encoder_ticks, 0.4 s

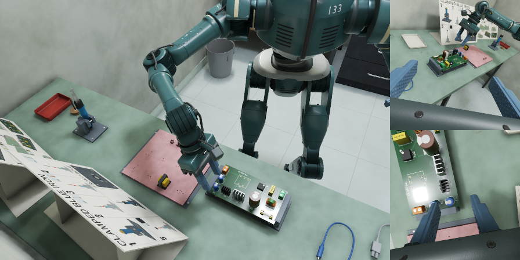R joints 70 45 -63 81 -94 84 -38, 561 -230 894, 13 32 -94, 94 -35 1, 47. L joints 18 28 20 118 -82 91 -30, 424 218 1039, 37 -90 -24, -91 -40 10, 110. Torso joints 337. Base. Camera 970 -136 1562, -64 -19 -74, -20 98 -8
2850,2559,1327,2969,984,3000,1616,47,2257,2364,2280,3395,1116,3080,1710,110,337,0,0,2048

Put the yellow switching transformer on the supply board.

2827,2667,1354,2923,1031,3020,1466,47,2257,2365,2279,3396,1116,3080,1711,110,337,0,0,2048
